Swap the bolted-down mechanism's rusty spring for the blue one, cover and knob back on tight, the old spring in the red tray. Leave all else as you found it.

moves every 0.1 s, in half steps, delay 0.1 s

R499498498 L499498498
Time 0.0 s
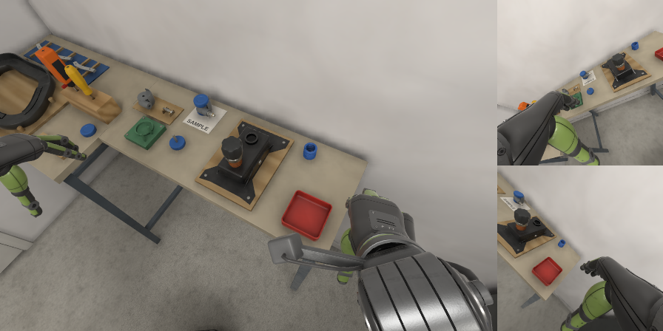C558 R529607278500600499533501595096t515488623i521606624m504606625r487607622l472604602e545594192 L403598305500600500468500405096t515512623i521394624m504394625r487393622l472396602e331588264

R499492498 L499494498
R499480498e500482500 L499480498e500482500
R499464498e502466499 L499464498e500466500
R498450497e500456500 L499450498e500454500
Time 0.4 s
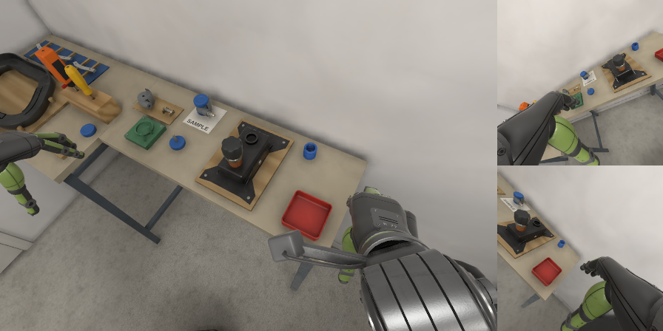C558 R529604278499600499533501595096t515488623i521606624m504606625r487607622l472604602e545593192 L403595305500600500468500405096t515512623i521394624m504394625r487393622l472396602e331586264

R498444497e497452504 L498446497e504452500
R499448498e497454502 L498448497e503454501
R499456498e500458500 L499454498e500458500
R499460498e500460500 L499460498e500460500
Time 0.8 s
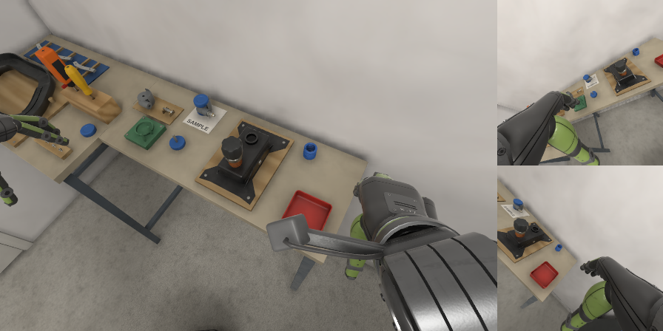C558 R529593278500600499533501595096t515488623i521606624m504606625r487607622l472604602e545582193 L403584305500600500468500405096t515512623i521394624m504394625r487393622l472396602e332576264

R499458498e500460500 L499460498e500460500
R499466498e502464499 L499466498e498464501
R499480498e503474498 L499480498e496474500
Le497492502
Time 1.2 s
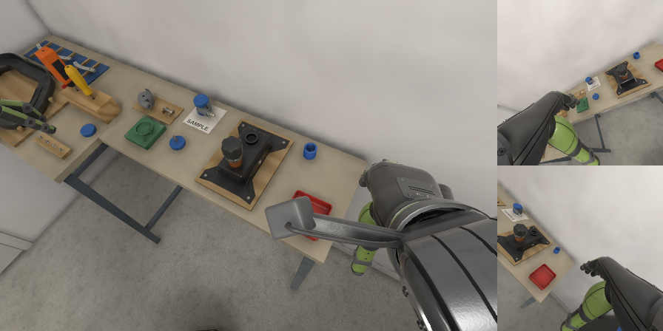C558 R529586278500600499533501595096t515488623i521606624m504606625r487607622l472604602e545574193 L403577305500600500468500405096t515512623i521394624m504394625r487393622l472396602e332568264

hold
hold
hold
hold
B504500498
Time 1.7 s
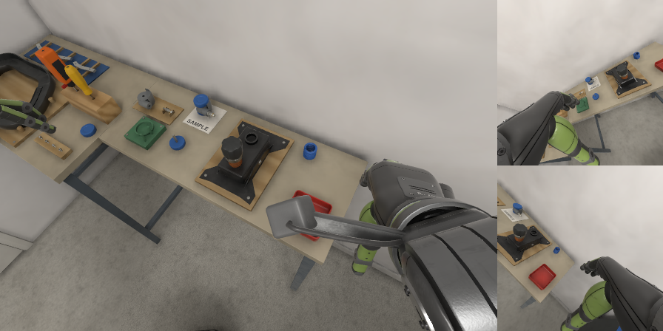C558 R529586278499600499533501594096t515488623i521606624m504606625r487607622l472604602e545573192 L403577305500600500468500405096t515512623i521394624m504394625r487393622l472396602e331567264

B513501493
B525503486
L502502508 B536504480
B545505476
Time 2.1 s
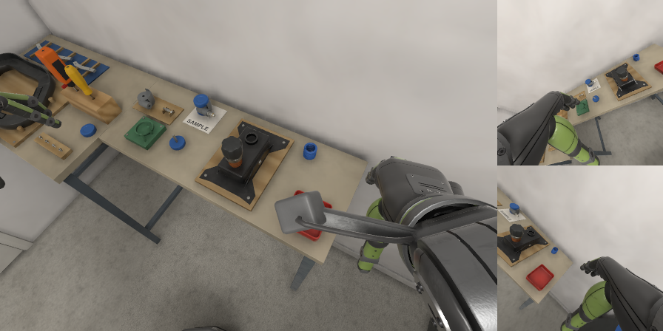C558 R533585280500600500535500594096t515488623i521606624m504606625r487607622l472604602e548573197 L408576311500600501465501406096t515512623i521394624m504394625r487393622l472396602e337567276

B551505473
B554505470
B554505470
B553505471
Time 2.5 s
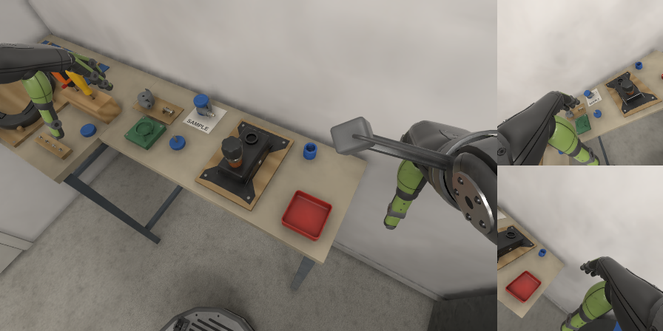C558 R547586294499600499543501590096t515488623i521606624m504606625r487607622l472604602e555573208 L425577335500600500458500409096t515512623i521394624m504394625r487393622l472396602e351567306

R498496494 B547504474
B540503477
B531503482
B520502489
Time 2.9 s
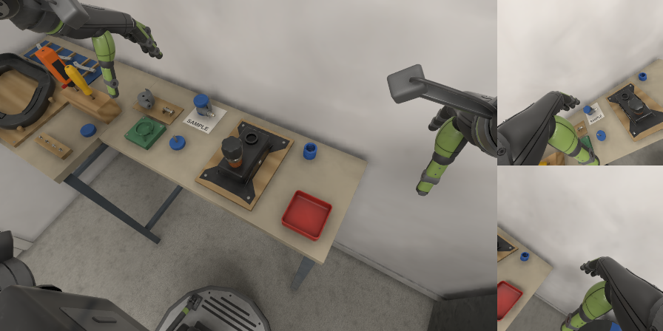C558 R559586303499600499549501587096t515488623i521606624m504606625r487607622l472604602e560573214 L440577352500600500451500413096t515512623i521394624m504394625r487393622l472396602e362566324

B509501496
hold
hold
hold
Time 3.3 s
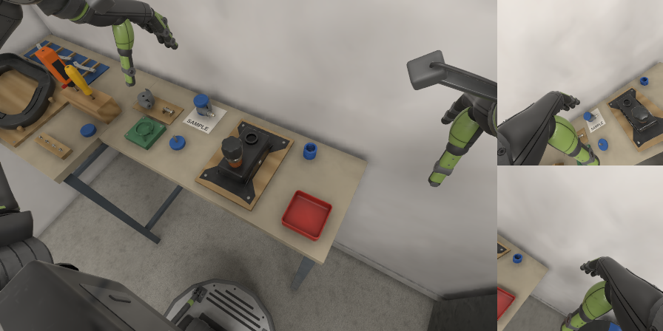C558 R563585304499600499551501586096t515488623i521606624m504606625r487607622l472604602e562573216 L445577356500600500450500414096t515512623i521394624m504394625r487393622l472396602e366566330

hold
hold
hold
hold
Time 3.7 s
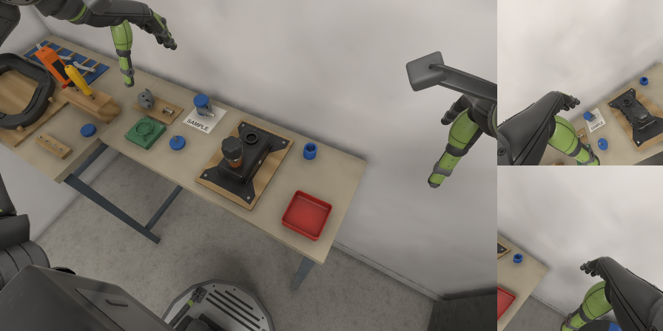C558 R563586305499600499551501586096t515488623i521606624m504606625r487607622l472604602e562573217 L445577356500600500450500414096t515512623i521394624m504394625r487393622l472396602e366567330

hold
hold
R499498498
Lr500501500
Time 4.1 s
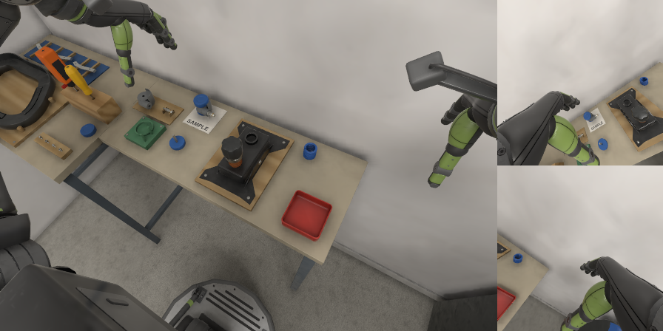C558 R563586304499600499551501586096t515488623i521606624m504606625r487607622l472604602e562573217 L445577356500600500450500414096t515512623i521394624m504394625r487393622l472396602e366567330

Li501500500m501500500r500518501l500505503
Li502500500r500547490l503533506
Lm502500500r502563461l507560489
Li502500500r502546449l507559461
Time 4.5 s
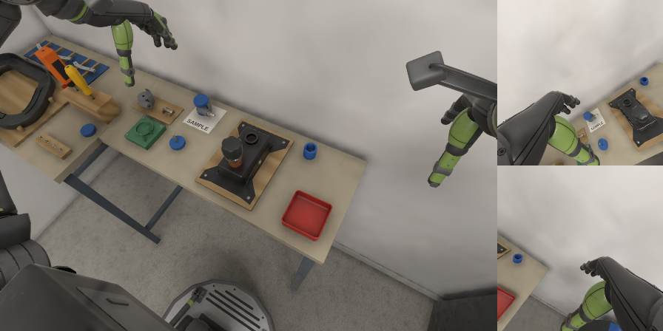C558 R563586305499600499551501586096t515488623i521606624m504606625r487607622l472604602e562573217 L445577356500600500450500414096t515512623i522395624m505394625r487413622l472404607e366567330

Lr502521459l503532455
hold
Lr501501496l500498489
Lr500500498l501500495
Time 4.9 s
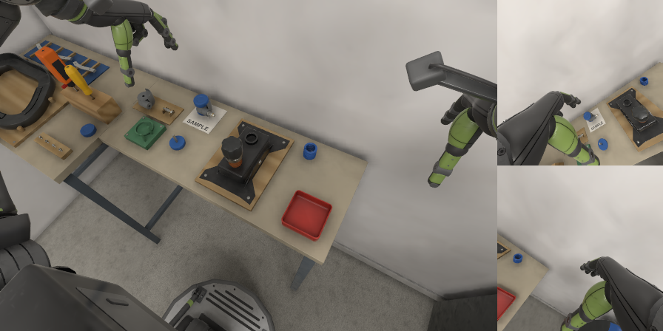C558 R563586304499600499551501586096t515488623i521606624m504606625r487607622l472604602e562573217 L445577356500600500450500414096t515512623i524395624m506394625r490460571l478461565e366567330

Rr500499500 Lr500499495
Ri501500500m501500500r500482501l500495503
Ri502500500r501452490l503467506 Lr500500498l500500499
Rm502500500r502437461l507440489 Lr500500499
